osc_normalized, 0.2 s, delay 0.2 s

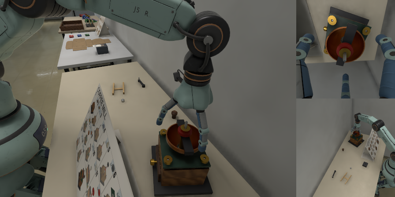R 539 -349 986, 0 2 -100, 83 -56 -1, 140, tips 0 -79 147, 67 39 147, -67 38 148. Base. Camera 319 -600 1303, 30 76 -57, 93 -37 -1

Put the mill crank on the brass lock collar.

[0.000, 0.000, 0.013, 0.000, 0.000, 0.014, -1.00, 0.000, 0.000, 0.000, 0.000, 0.000, 0.000, 0.000, 0.000, 0.000, 0.000, 0.000, 0.000]
